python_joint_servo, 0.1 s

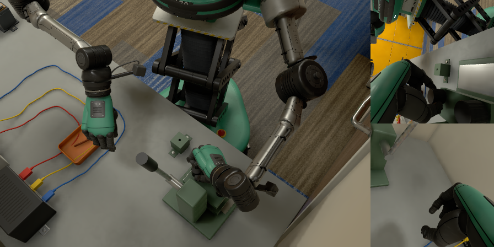R joints 92 40 -82 108 -125 68 -127, 549 -36 155, 6 2 -100, 93 35 7, 14, tips 15 27 124, 15 67 125, 6 44 74, -9 40 66, -21 39 59. L joints 72 35 -50 59 109 -111 -137, 534 187 106, 12 -48 -87, 92 39 -9, 11, tips 15 -28 124, 16 -64 125, 6 -45 63, -10 -43 56, -22 -42 51. Torso joints 223. Base. Camera 853 309 958, -45 -20 -87, -35 94 -4
right.servo_j([1.606, 0.690, -1.430, 1.892, -2.184, 1.194, -2.224])
right.gripper.move(0.014)
right.move_thumb(0.015, 0.027, 0.124)
right.move_index(0.015, 0.067, 0.125)
right.move_middle(0.006, 0.044, 0.074)
right.move_ring(-0.009, 0.040, 0.066)
right.move_little(-0.021, 0.039, 0.059)
left.servo_j([1.262, 0.605, -0.880, 1.032, 1.910, -1.945, -2.395])
left.gripper.move(0.011)
left.move_thumb(0.015, -0.028, 0.124)
left.move_index(0.016, -0.064, 0.125)
left.move_middle(0.006, -0.045, 0.063)
left.move_ring(-0.010, -0.043, 0.056)
left.move_little(-0.022, -0.042, 0.051)
torso.move(0.223)
base.move(0.000, 0.000, 0.000)

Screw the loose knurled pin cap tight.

right.servo_j([1.606, 0.689, -1.430, 1.893, -2.184, 1.195, -2.223])
right.move_ring(-0.009, 0.040, 0.065)
left.servo_j([1.243, 0.630, -0.868, 1.077, 1.916, -1.913, -2.347])
left.gripper.move(0.000)
left.move_thumb(0.016, -0.037, 0.122)
left.move_index(0.017, -0.057, 0.123)
left.move_middle(0.006, -0.044, 0.063)
left.move_little(-0.021, -0.042, 0.052)
base.move(0.000, 0.000, -0.001)
